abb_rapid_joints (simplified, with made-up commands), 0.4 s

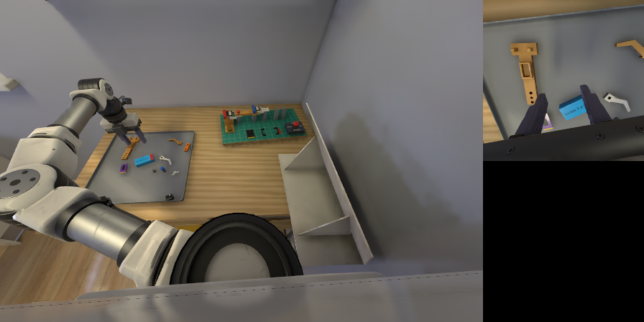R joints -74 97 97 68 81 87 -1, 726 408 74, 0 0 -100, 12 -99 0, 51. Torso joints 639. Base. Head -3 54. Camera 243 -4 570, 58 -3 -81, -6 -100 0
MoveAbsJ [-73.9,97.4,96.5,68.2,80.6,86.9,-0.6], v10, fine, tool0;
g_MoveTo 51.3;
Set_torso [638.9];
Set_base [0.0,0.0,0.0];
Set_head [-3.3,54.4];

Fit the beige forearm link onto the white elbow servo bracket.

MoveAbsJ [-74.2,94.0,97.9,58.2,82.6,85.6,20.7], v200, fine, tool0;
Set_base [0.0,0.1,0.0];
